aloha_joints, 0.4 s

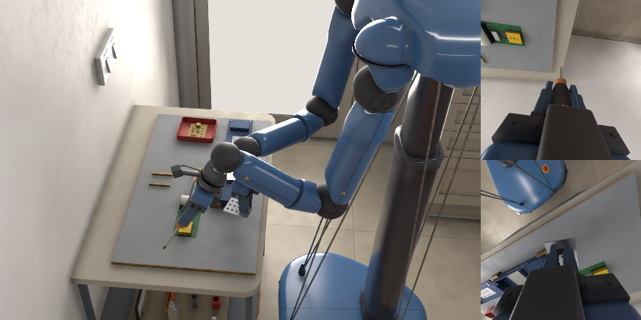R joints -44 8 94 0 -102 -112, 374 67 84, 0 1 -100, 40 91 0, 13. L joints 6 6 123 0 -100 167, 529 262 248, 48 5 -88, 10 99 11, 33. Torso joints 766. Base. Camera 376 1392 1468, 1 -74 -67, -100 -1 0
[0.102, 0.102, 2.149, 0.000, -1.750, 2.907, 0.35, -0.763, 0.145, 1.640, 0.005, -1.782, -1.961, 0.14, 0.766, 0.000, 0.000, 0.000]

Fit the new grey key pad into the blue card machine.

[0.102, 0.102, 2.150, 0.000, -1.750, 2.907, 0.00, -0.731, 0.130, 1.659, 0.002, -1.790, -1.581, 0.00, 0.766, 0.000, 0.000, 0.000]
